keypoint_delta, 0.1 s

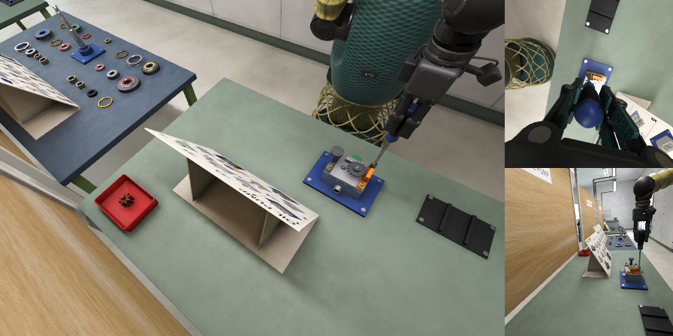R 282 395 342, 0 100 0, -59 0 -81, 30. Base. Camera 674, -7 85 52, 100 8 0

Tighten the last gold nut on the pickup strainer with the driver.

R492471501478500479519500524 B500500500
